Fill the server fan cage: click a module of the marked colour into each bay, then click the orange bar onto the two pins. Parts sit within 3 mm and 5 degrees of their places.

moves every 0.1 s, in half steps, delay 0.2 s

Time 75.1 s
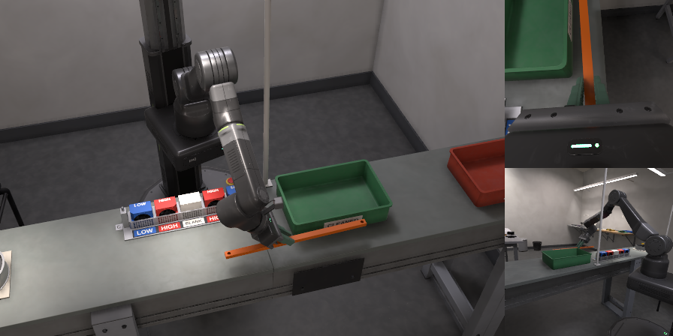C544 R523826508565573519528499404017e474724568

R406460547500502500500
R400476549
R397486552
R397494552501500502500
R397496552
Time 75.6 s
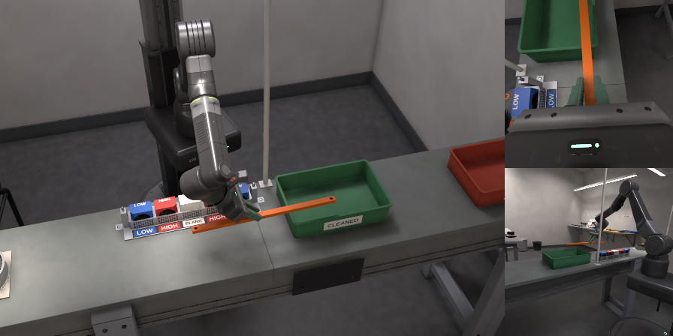C544 R499814520566573517527499404017e461710580

R395496550
R395496550501502502500
R397496552
R397500552
R397506552
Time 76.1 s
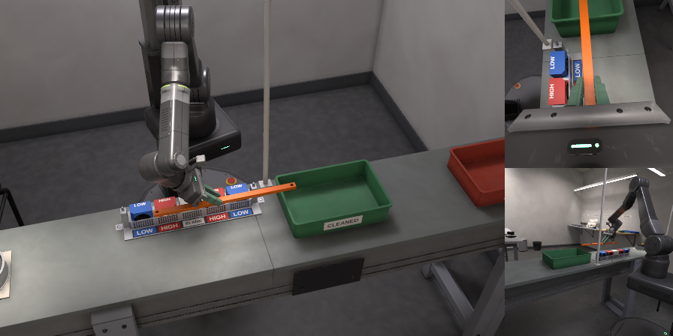C544 R471813533566573517525500403017e447704587

R401512548498500501500
R426516537
R454520523
R479520513501500502500
R491514505
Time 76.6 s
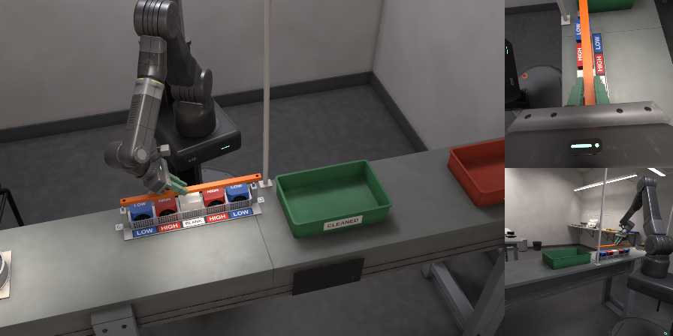C544 R448816545566574516525499403017e436702592

R498506501
hold
hold
hold
R501504502
R501510502
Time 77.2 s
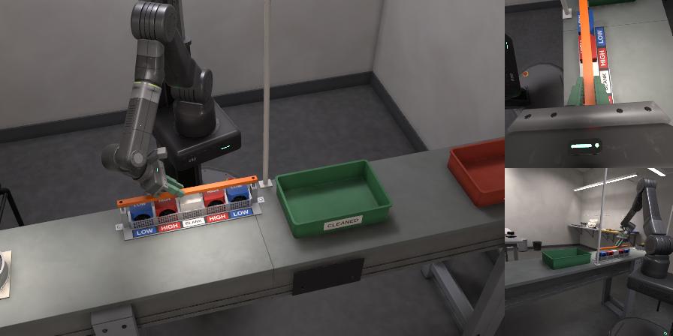C544 R446819545565574517525500403017e434703590

R501516502
R501520502
R501522502
R503520503
R503520503
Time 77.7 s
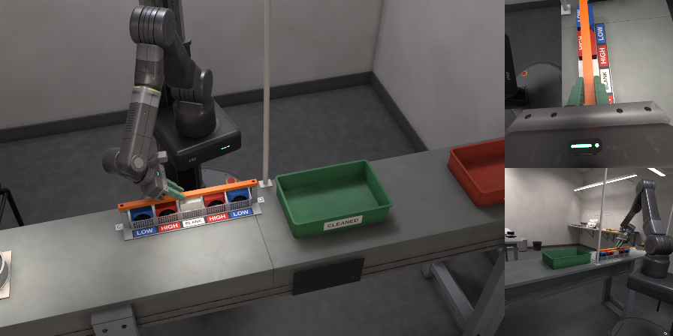C544 R446823545565574517525500403017e433705587

R500522503
R501522502
hold
R501508502
R501498502
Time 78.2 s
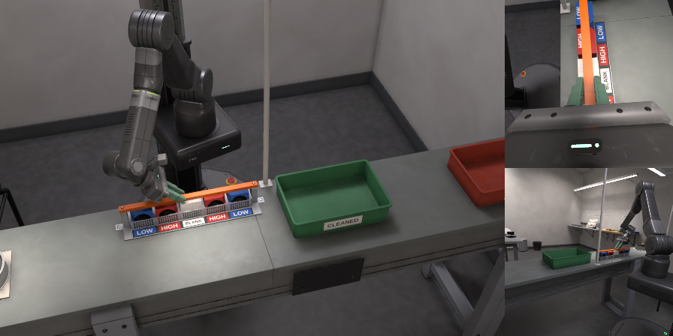C544 R446825545566573517525499403017e432706585

R501494502
hold
R500494503
hold
R501498502500500500500
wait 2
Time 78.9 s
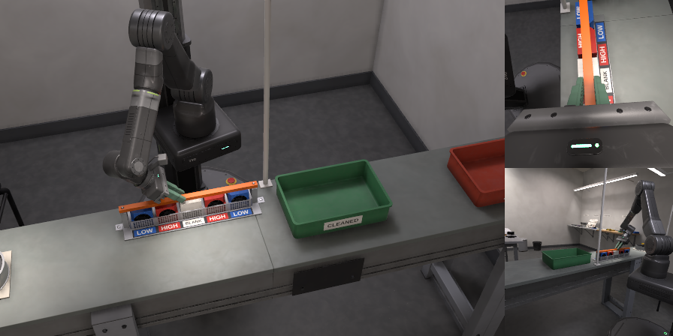C544 R446825545566573517525500403017e433706586

hold
hold
hold
hold
hold
R501498502500500500513
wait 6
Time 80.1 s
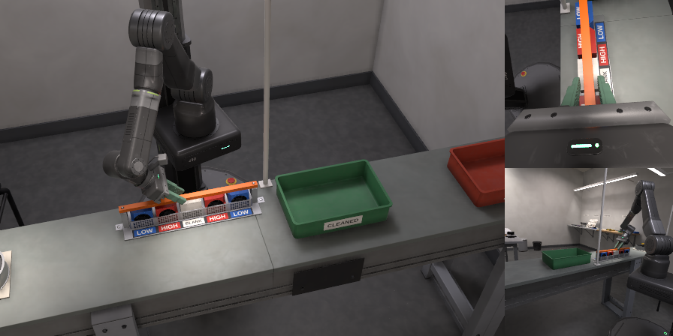C544 R446824545566573517525500403030e433706586

R500486503
R500466503500502500540
R493436501
R482408497
R472396495
R466402495
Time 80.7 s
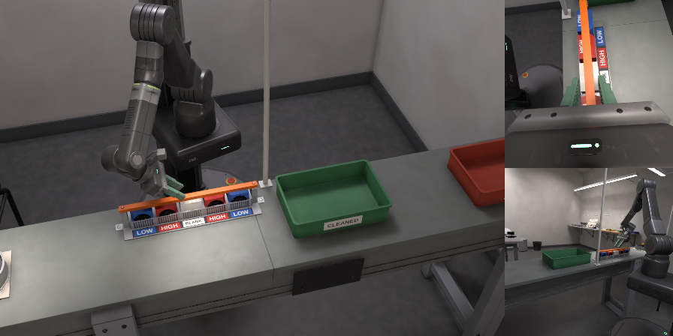C544 R445817545566573516524500403042e433703590

R470422496
R482448497
R492474499
R497490500
hold
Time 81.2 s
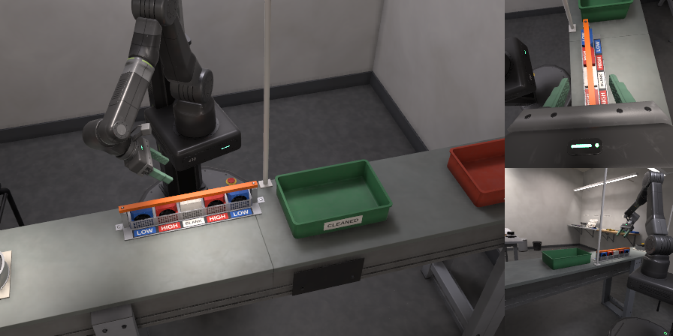C544 R438795544566574516524500403070e434696602

hold
hold
hold
hold
R503500503
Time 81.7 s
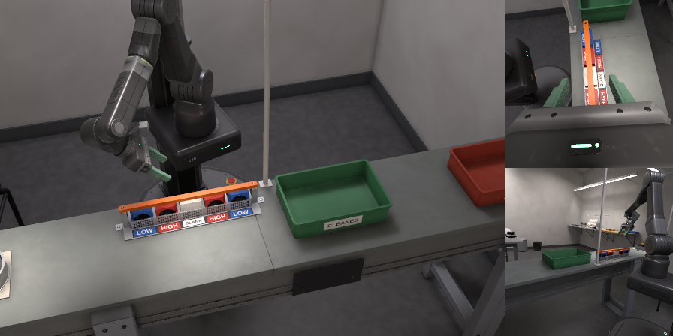C544 R437794543566573516524500403070e433696602

hold
hold
hold
hold
hold
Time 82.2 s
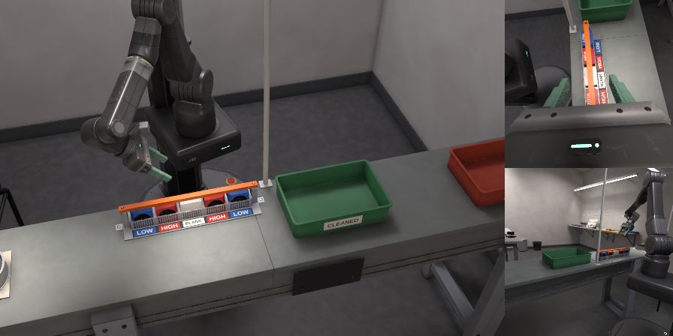C544 R437794543566573516524500403070e434696602

done
